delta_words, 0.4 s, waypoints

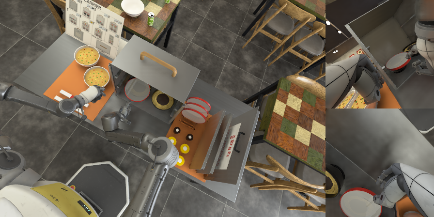R -46 997 367, 37 25 89, -9 97 -23, 28, tips 15 28 134, 26 73 136, 7 72 135, -11 43 71. L -196 951 407, 33 87 37, -58 50 -64, 0, tips 22 -48 87, 19 -50 134, 7 -47 80, -11 -44 71. Base. Camera 1077, 16 93 33, 99 -17 0

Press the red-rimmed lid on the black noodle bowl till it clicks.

R left 17 up 16 near 39 tipnear 3 tipleft 1 close 1t500500500i500499500m500500500r500500500 L right 0t500500500i500498501m500500500r500500501 B500500500
